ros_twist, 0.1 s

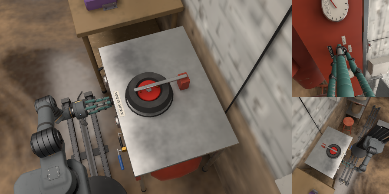R 506 -270 686, -1 -100 0, 51 -1 86, 42. Base. Camera -219 -319 2130, 43 -11 -90, -30 -95 -3

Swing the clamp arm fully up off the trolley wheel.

twist: {linear: {x: 0.000, y: 0.041, z: 0.000}, angular: {x: 0.00, y: 0.00, z: 0.00}}
gripper: {position: 0.050}
cmd_vel: {linear: {x: 0.000, y: 0.000}, angular: {z: 0.00}}
